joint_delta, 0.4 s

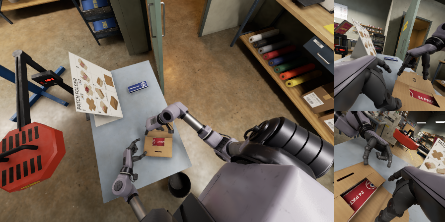R joints -7 7 102 -141 75 127, 371 -106 67, -7 5 -100, 60 80 0, 66, tips 15 -9 124, 26 102 126, 5 43 74, -11 40 66, -27 37 59. L joints -16 -2 82 -96 51 126, 360 15 64, -2 -81 -58, -94 22 -27, 49, tips 16 -3 124, 24 -90 126, 5 -44 75, -11 -40 66, -27 -37 59. Torso joints 652. Base. Camera 199 -41 839, 25 -26 -93, -72 -69 0

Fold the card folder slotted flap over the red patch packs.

R575476342555528354499t500501500i500500500m500500500r500500500l500500500 L498498495506499483504t495504499i500500500m500500500r500500500l500500500
